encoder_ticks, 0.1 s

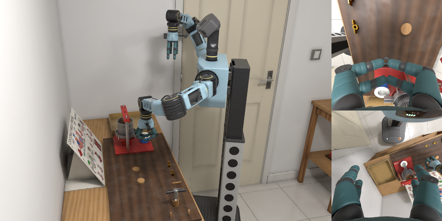R joints 151 43 -99 113 -35 103 163, 281 -130 526, 0 0 -100, 0 100 0, 112, tips 19 -66 131, 19 66 131, -19 66 131, -19 -66 131. L joints 85 66 -105 124 -103 75 81, 377 237 139, 0 0 -100, 94 35 0, 5, tips 19 9 109, 19 -12 110, -19 -7 108, -19 7 108. Torso joints 775. Base. Camera 87 1698 967, 11 -91 -40, -99 -13 1
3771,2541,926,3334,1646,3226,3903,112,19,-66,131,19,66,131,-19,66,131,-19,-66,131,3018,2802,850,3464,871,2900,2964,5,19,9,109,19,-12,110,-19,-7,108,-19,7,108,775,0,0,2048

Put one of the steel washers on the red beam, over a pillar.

3772,2542,926,3334,1646,3226,3904,112,19,-66,131,19,66,131,-19,66,131,-19,-66,131,3085,2732,908,3437,972,2979,2986,0,19,6,108,19,-7,107,-19,-7,107,-19,5,108,775,0,0,2048
